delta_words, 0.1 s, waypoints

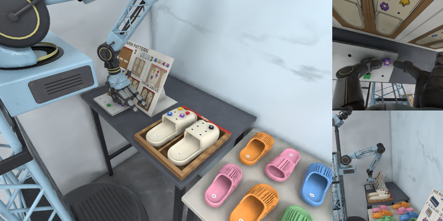R -218 594 831, 11 99 -8, 81 -14 -57, 26, tips 0 -26 158, 30 124 157, 0 23 160, -30 125 157. Camera 1399, 1 61 80, 100 -1 0

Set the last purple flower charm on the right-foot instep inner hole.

R up 1 tipright 1 close 6t500504500i500500500m500495500r500500500
